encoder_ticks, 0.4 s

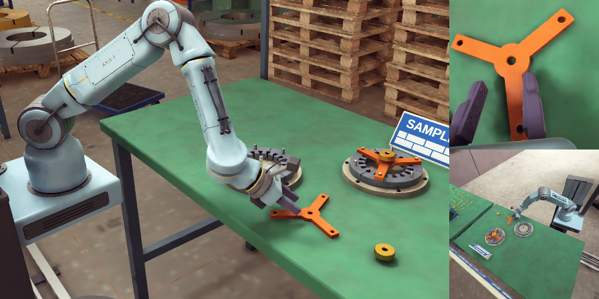R joints 45 49 -33 108 -38 -49 -118, 355 -566 33, 54 -55 -63, -71 -70 0, 42. Torso joints 498. Base. Camera -343 -1117 636, 59 66 -46, 74 -68 -2
2556,2610,1677,3273,1613,1489,707,42,498,0,0,2048

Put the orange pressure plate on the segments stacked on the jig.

2558,2638,1682,3268,1654,1468,686,42,498,0,0,2048
